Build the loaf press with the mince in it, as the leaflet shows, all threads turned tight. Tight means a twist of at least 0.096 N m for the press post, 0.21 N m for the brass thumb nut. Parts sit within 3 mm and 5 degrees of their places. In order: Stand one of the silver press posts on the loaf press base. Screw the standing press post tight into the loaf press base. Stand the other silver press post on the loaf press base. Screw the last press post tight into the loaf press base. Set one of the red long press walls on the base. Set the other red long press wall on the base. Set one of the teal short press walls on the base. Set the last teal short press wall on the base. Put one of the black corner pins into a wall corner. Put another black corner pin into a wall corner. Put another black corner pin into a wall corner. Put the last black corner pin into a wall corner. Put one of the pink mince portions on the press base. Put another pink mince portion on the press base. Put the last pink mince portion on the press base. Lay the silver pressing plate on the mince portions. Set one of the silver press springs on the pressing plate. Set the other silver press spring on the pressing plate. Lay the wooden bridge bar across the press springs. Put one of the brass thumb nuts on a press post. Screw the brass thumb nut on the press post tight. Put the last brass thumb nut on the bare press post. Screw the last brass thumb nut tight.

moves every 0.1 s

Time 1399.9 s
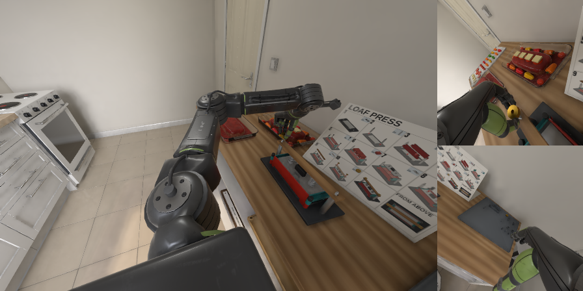C538 R585537184500600500594499533096t515488623i521606624m504606625r488607622l472604602e558533115 L570588386500600500499500400023t515475624i524437625m507437625r490457556l478458551e493551362 E571537

L499498499
hold
hold
hold
L498501496
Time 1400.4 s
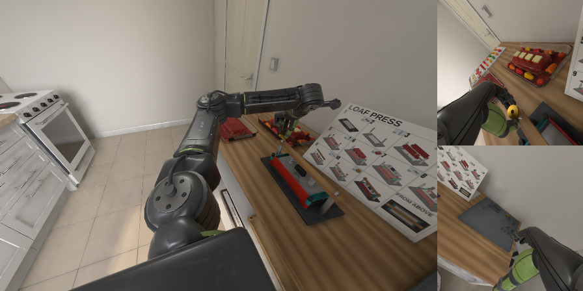C538 R585537184500600500594499533096t515488623i521606624m504606625r488607622l472604602e558533115 L570588386500600500499500400023t515475624i524437625m507437625r490457556l478458551e493551362 E571537

L496503494
L497505495
L498505498
L499505499
